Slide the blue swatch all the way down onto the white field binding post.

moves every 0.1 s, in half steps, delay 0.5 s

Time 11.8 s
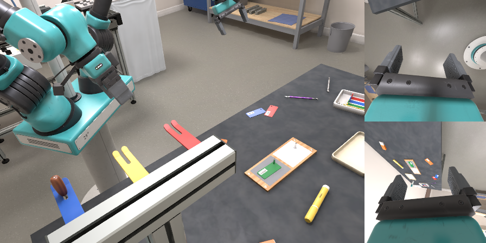C538 R452586390543590493449531580094 L544597517539589476410532471094

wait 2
R502500499
R507502496497498499500
R511502495494496499500
R516502495492494498500
R519504493491492496500
R524506489490490495500
R529504489487488494500
R534504490485488495500
R538506490484486494500
R543506489483482492500
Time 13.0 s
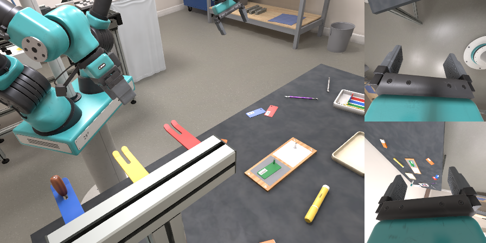C538 R454586389545589490448535578094 L544597517539589476410532471094

R547506492481480493500
R552506493480480491500
R558506494479478490500
R562506496479476490500
R568506502478472488500
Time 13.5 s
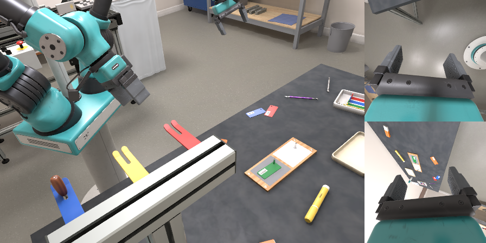C538 R463588386550585485441547566094 L544597517539589476410532471094

R568508506478470488500
R570508510480468487500
R572508516480466487500
R573510522479464490500
R575512528479462490500
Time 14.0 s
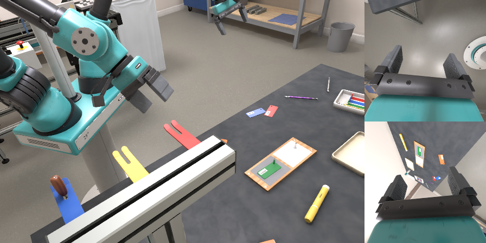C538 R478589384561577481435562543094 L544597517539589476410532471094

R576514530481460489500
R573516536481460489500
R572518542480460491500
R571520548481458493500
R567524550480456494500
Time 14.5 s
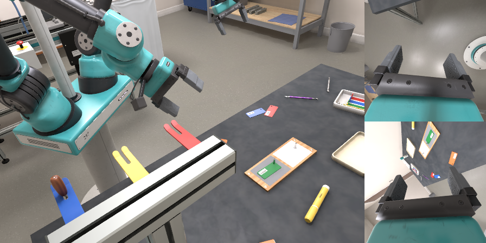C538 R497592388574566488434575509094 L544597518539589476410532471094

R562528553479454497500
R558530553480456498500
R554534556479456501500
R551536558479456501500
R545538556478458502500
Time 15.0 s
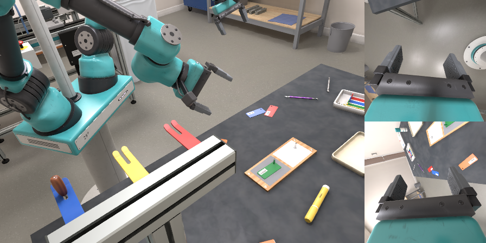C538 R517597399581558507446579471094 L544597517539589476410532471094

R541540552478460502500
R539542554477460505500
R537544550475462506500
R532542546475464506500
R530542543477466508500
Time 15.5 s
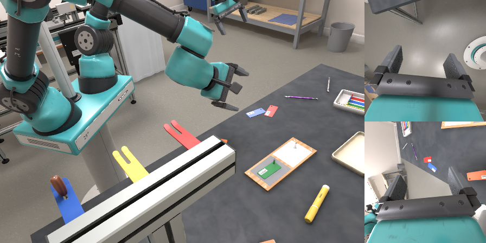C538 R533605414574561529466570437094 L544597518539589476410532471094

R527538539477470508500
R526538538475470506500
R524536534475472506500
R524536530475476506500
R522532527477478505500
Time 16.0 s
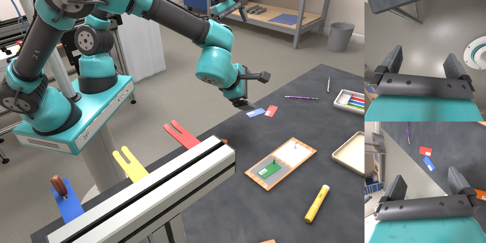C538 R543617428558572538491552415094 L544597517539589476410532471094

R521528525476480503500
R518524521476482503500
R517524520479484504500
R518520517481486503500
R515518516482488502500
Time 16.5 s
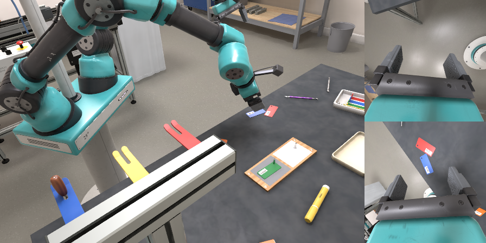C538 R550627438543584534513532406094 L544597517539589476410532471094

R514514515485488502500
R512512511487490501500
R510510508488492500500
R507508507491494501500
R506506506494496502500
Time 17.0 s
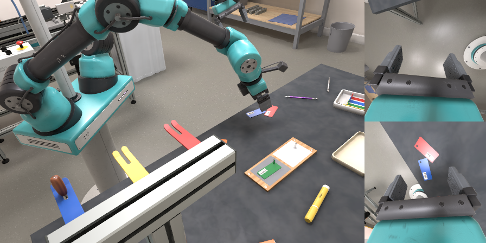C538 R555633444535591522528513405094 L544597517539589476410532471094

R503504505496498500500
hold
hold
hold
R502510503499500498475
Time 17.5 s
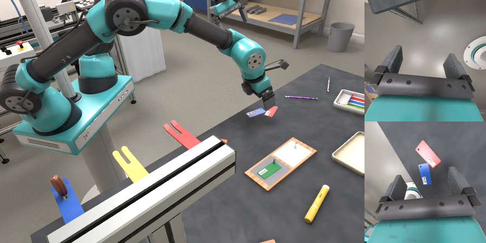C538 R558637447532594514536502407094 L544597517539589476410532471094

R504522507499500498460
R504530507499500498460
R506528506499500498460
R504530507499500498468
R503530505499500498500
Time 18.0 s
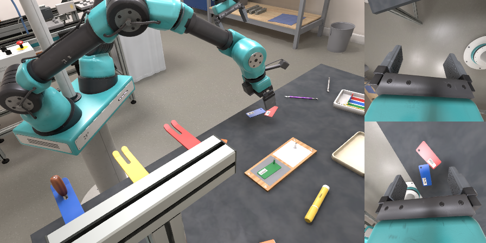C538 R559637448532594512537500407094 L544597517539589476410532471094

R502526503
R501526502
R500522500
R500514500
R500506500
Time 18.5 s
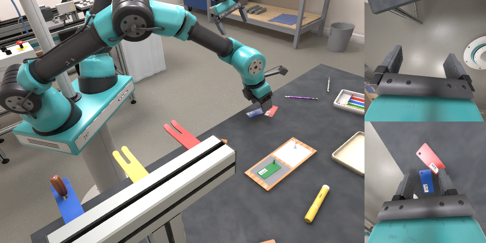C538 R560645450533594511537498407051 L544597517539589476410532471094

R500506500500500500460
R500506500500500500460
R500506500499500498460
hold
L500500500
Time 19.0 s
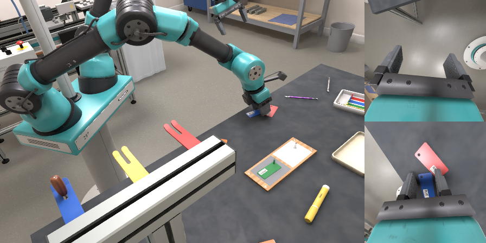C538 R560650450533594511537498407042 L544597517539589476410532471094

hold
hold
hold
R502488492
R504472481
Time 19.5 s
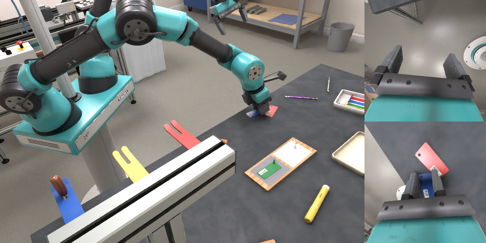C538 R560650450534593512537498407029 L544597517539589476410532471094

R511456458
R515454434
R521458413
R523466402500502500500
R524480400
R524486397500502500500
R525494394
R524500397502502499500
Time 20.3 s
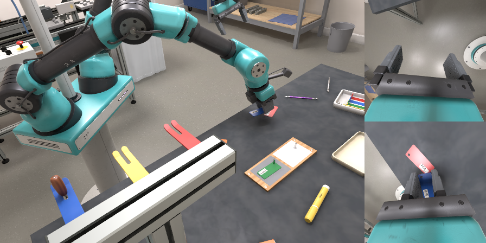C538 R562642441534593511537498407029 L544597518539589476410532471094

R523510405
R519514419
R513520446
R508522469
R504514488
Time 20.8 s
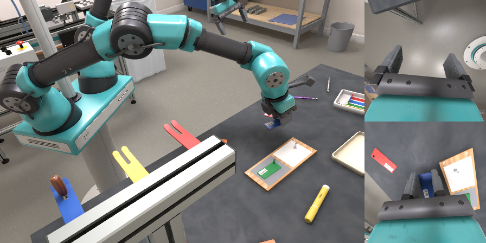C538 R568636414534593511535498407029 L544597518539589476410532471094

hold
R500500500
hold
hold
hold
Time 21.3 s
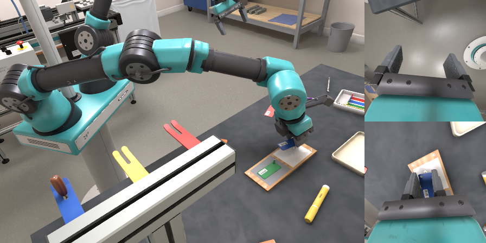C538 R573640395534593511535499406029 L544597518539589476410532471094

hold
R501504497500498500500
R501508494501494502500
R501508497
R500504500
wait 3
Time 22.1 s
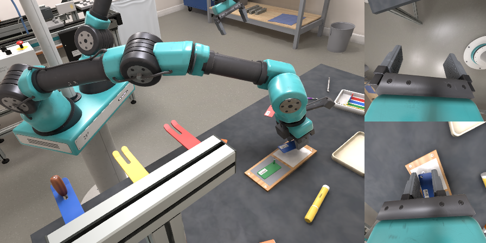C538 R573641395534593511536498407029 L544597518539589476410532471094

hold
hold
R500502500
R500504500
R500506500
hold
R500502500
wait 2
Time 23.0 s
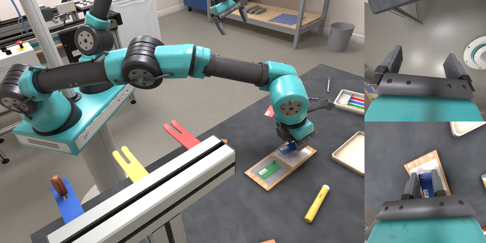C538 R573643394533594512537499407029 L544597518539589476410532471094

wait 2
R500504500
R500508500
R500512500
R500512500
R500514500
R500514500
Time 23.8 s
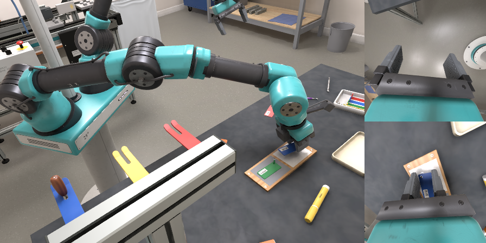C538 R573643394533594512537499407029 L544597518539589476410532471094

R500512500
R500508500
hold
hold
hold
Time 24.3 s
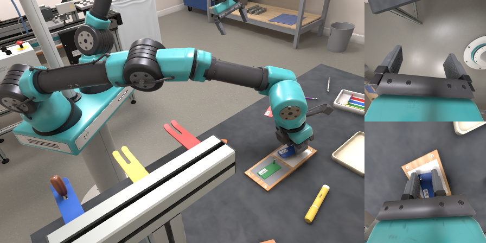C538 R573647394533594512537499407029 L544597518539589476410532471094

R500502500500500500513
hold
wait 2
R498492501
R497474502
R486450504500500500520
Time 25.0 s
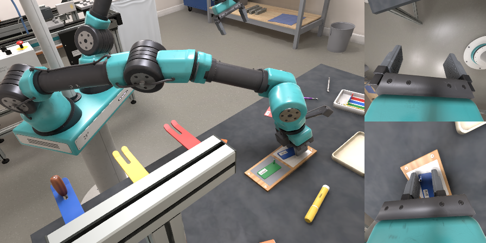C538 R573648394533594512537499407029 L544597518539589476410532471094

R471430507
R458418508500500500540
R448422512500500500536
R452436510500500500534
R467454507
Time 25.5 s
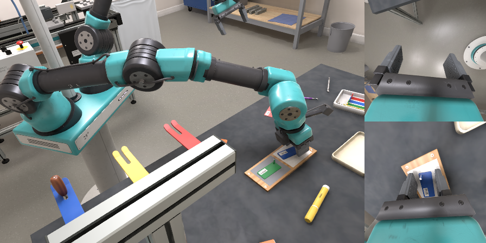C538 R573645394533594512537499407042 L544597518539589476410532471094

R483474504
R494488502
hold
hold
hold
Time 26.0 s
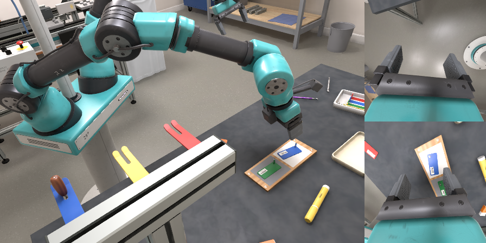C538 R562626397534593512537498407078 L544597518539589476410532471094

hold
hold
hold
hold
hold
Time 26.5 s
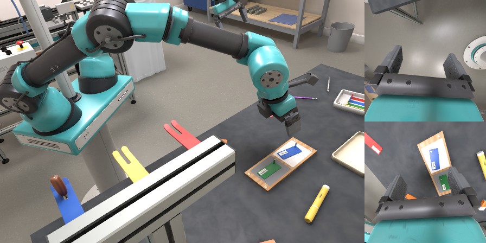C538 R560623397533594512537499407094 L544597518539589476410532471094

hold
hold
hold
hold
hold
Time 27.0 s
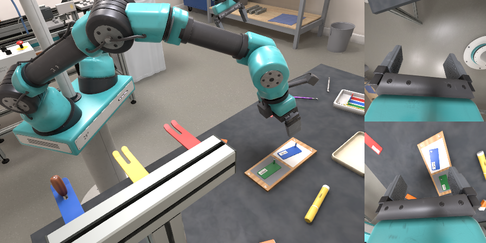C538 R560623397533594512537499407094 L544597518539589476410532471094

done
